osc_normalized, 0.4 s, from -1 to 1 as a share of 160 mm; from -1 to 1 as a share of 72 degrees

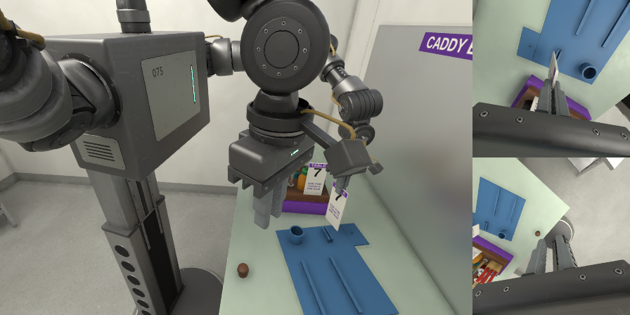R 410 -241 1281, -1 0 -100, -42 -91 0, 18. L 580 189 1035, 3 1 -100, -83 -56 -3, 3. Base. Camera 440 -473 1507, -27 81 -51, 95 32 0

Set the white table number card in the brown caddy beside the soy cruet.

[0.000, 0.000, 0.000, 0.000, 0.000, 0.000, 0.67, 0.202, 0.528, 0.276, -0.005, 0.000, 0.358, 1.00, 0.000, 0.000, 0.000]
